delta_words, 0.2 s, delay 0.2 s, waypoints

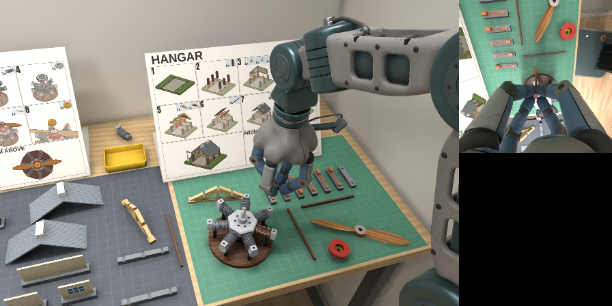R 120 544 500, 0 100 -1, -55 -1 -84, 11, tips 0 -14 158, 15 0 158, 0 16 157, -15 0 157. Base. Camera 688, 3 68 73, 100 -5 0

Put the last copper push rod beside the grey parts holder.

R right 87 down 32 away 77 cw 37 close 11t500504498i495500498m500495498r504500498
